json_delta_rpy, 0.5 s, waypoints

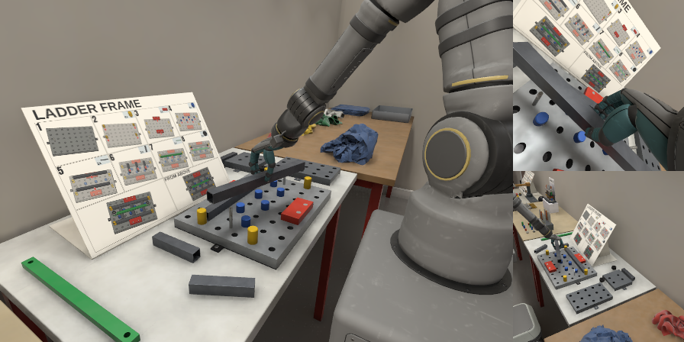R 448 -139 115, 0 0 -100, 96 -27 0, 19, tips 12 23 104, 20 55 105, 4 55 105. Base. Camera 141 433 388, 46 -81 -37, -86 -50 3

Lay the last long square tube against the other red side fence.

{"arm": {"position": {"x": -25.7, "y": -59.0, "z": -32.0}, "rotation": {"roll": 0.0, "pitch": 0.0, "yaw": 16.3}, "grip": 0.05, "thumb": {"thumb_x": 3.5, "thumb_y": 25.5, "thumb_z": -10.4}, "index": {"index_x": -1.7, "index_y": -13.6, "index_z": -4.6}, "middle": {"middle_x": -0.1, "middle_y": -13.6, "middle_z": -5.7}}, "base": {"forward": 0.0, "left": 0.2, "turn_left": 0.0}}
